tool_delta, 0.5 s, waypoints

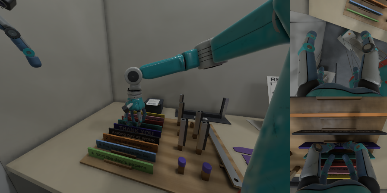R -42 254 407, 1 100 -1, -48 2 88, 33, tips 0 -23 123, 24 0 123, 0 24 123, -24 0 123. L -250 -6 140, 0 100 0, 70 0 72, 126, tips 0 73 123, 73 0 123, 0 -73 123, -73 0 123. Base. Head -46 17. Camera 318, 0 30 95, 100 0 0

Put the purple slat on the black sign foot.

R502503525500500500485t500509500i490500500m500492500r509500500 L500500500 B500500500
